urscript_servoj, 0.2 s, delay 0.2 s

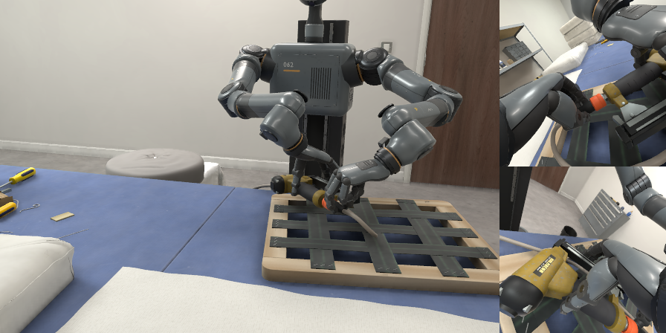R joints 68 7 -47 55 97 -92 -82, 530 127 96, -7 9 -99, -71 69 11, 96, tips 24 -12 122, 29 108 123, 6 104 125, -18 104 122. L joints 47 57 -42 78 110 -53 -40, 669 211 106, 2 -31 -95, -59 77 -26, 11, tips 15 -33 123, 25 -63 125, 6 -58 125, -14 -43 56. Torso joints 579. Camera 1606 340 481, -90 -33 -29, -35 94 1
servoj([1.1926, 0.1148, -0.8156, 0.9578, 1.6976, -1.6024, -1.4308]) # right
rq_move(0) # right
set_thumb([0.024, -0.012, 0.122]) # right
set_index([0.029, 0.108, 0.123]) # right
set_middle([0.006, 0.104, 0.125]) # right
set_ring([-0.018, 0.104, 0.122]) # right
servoj([0.8233, 0.9912, -0.7294, 1.3614, 1.9194, -0.9274, -0.7013]) # left
rq_move(225) # left
set_thumb([0.015, -0.033, 0.123]) # left
set_index([0.025, -0.063, 0.125]) # left
set_middle([0.006, -0.058, 0.125]) # left
set_ring([-0.014, -0.043, 0.056]) # left
set_torso([0.579])

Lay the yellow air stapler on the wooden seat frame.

servoj([1.2086, 0.1089, -0.8142, 0.9419, 1.6954, -1.6045, -1.4244]) # right
rq_move(23) # right
set_thumb([0.020, 0.025, 0.125]) # right
set_index([0.027, 0.085, 0.129]) # right
set_middle([0.006, 0.092, 0.126]) # right
set_ring([-0.018, 0.100, 0.123]) # right
servoj([0.8527, 0.9548, -0.7151, 1.2653, 1.9371, -0.9853, -0.7608]) # left
rq_move(255) # left
set_thumb([0.021, -0.067, 0.107]) # left
set_index([0.024, -0.044, 0.118]) # left
set_middle([0.006, -0.042, 0.116]) # left
set_ring([-0.013, -0.043, 0.056]) # left
